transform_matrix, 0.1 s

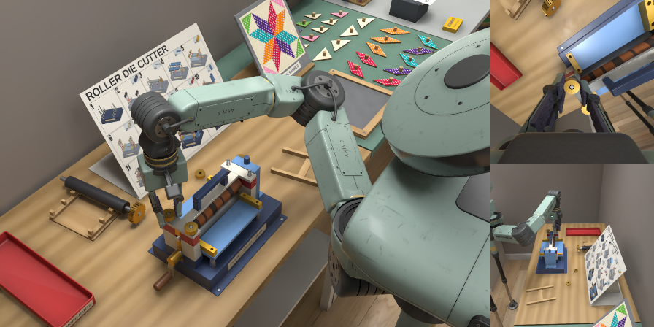R 622 81 178, 0 0 -100, -55 -83 0, 25. Base. Camera 58 607 1022, 42 -60 -68, -81 -58 1
matrix: 0.832 -0.555 0.001 0.622 -0.555 -0.832 0.000 0.081 0.001 0.000 -1.000 0.178; gripper: 0.025
base: 0.000 0.000 0.000

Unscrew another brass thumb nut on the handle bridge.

matrix: 0.998 -0.064 0.001 0.622 -0.064 -0.998 0.000 0.082 0.001 0.000 -1.000 0.178; gripper: 0.012
